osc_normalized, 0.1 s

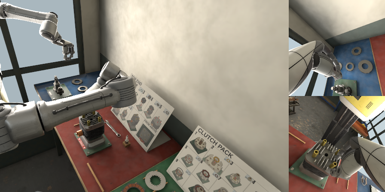R 489 46 1049, 0 -1 -100, -100 -1 0, 19, tips 14 26 134, 17 75 135, 7 47 80, -11 43 71. L 504 439 1169, 0 0 -100, -87 -50 0, 0, tips 19 -44 122, 20 -58 124, 7 -47 74, -11 -45 65. Base. Camera 155 -748 1757, 53 62 -58, 80 -59 11

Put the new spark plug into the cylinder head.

[0.019, -0.030, 0.048, 0.000, 0.001, 0.150, 0.63, 0.000, 0.000, 0.000, 0.000, 0.000, 0.000, 0.000, 0.000, 0.000, 0.000, 0.000, 0.000, 0.000, 0.000, 0.000, 0.000, 0.000, 0.000, 1.00, 0.000, 0.000, 0.000, 0.000, 0.000, 0.000, 0.000, 0.000, 0.000, 0.000, 0.000, 0.000, 0.000, 0.000, 0.000]
